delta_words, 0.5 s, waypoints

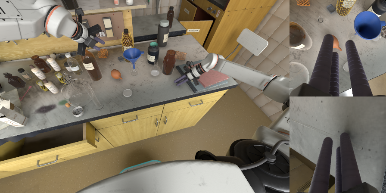R 224 611 547, -65 76 4, 43 32 84, 18. L -229 329 549, 17 73 66, 94 -33 11, 28. Camera 628, 0 82 57, 100 0 0

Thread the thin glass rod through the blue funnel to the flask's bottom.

R right 2 down 1 near 40 cw 3 open 1 L left 44 up 22 near 10 tipaway 6 tipright 2
